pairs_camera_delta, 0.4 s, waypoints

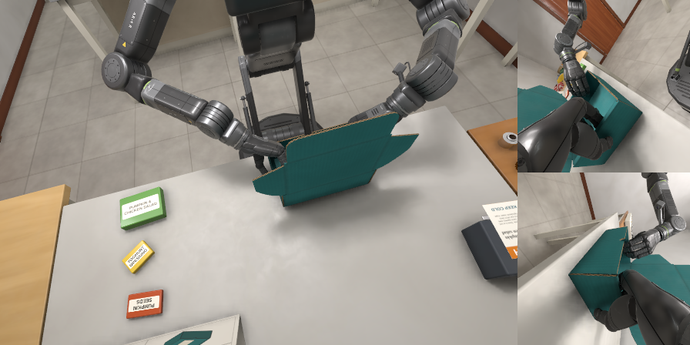R 47 15 706, 27 90 34, 96 -29 -1, 12, tips 17 33 125, 21 60 124, 4 61 124, -13 61 122, -27 63 109. L 264 -66 697, 7 69 72, 100 -5 -5, 10, tips 15 -33 124, 18 -59 125, 5 -57 125, -13 -54 122, -27 -56 109. Base. Camera 1467, -12 -47 -87

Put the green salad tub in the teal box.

R: position x=-15 y=-32 z=-55 rotation rx=+0.5 ry=+0.9 rz=+0.5 grip=+17 thumb thumb_x=-1 thumb_y=-9 thumb_z=+0 index index_x=+0 index_y=+8 index_z=+1 middle middle_x=+0 middle_y=+8 middle_z=+1 ring ring_x=+0 ring_y=+9 ring_z=+0 little little_x=+0 little_y=+8 little_z=+0 | L: position x=+10 y=-44 z=-42 rotation rx=+0.9 ry=-3.6 rz=-3.5 grip=+20 thumb thumb_x=+0 thumb_y=+9 thumb_z=+0 index index_x=+1 index_y=-10 index_z=+0 middle middle_x=-1 middle_y=-13 middle_z=+1 ring ring_x=+0 ring_y=-15 ring_z=+0 little little_x=+0 little_y=-15 little_z=+0
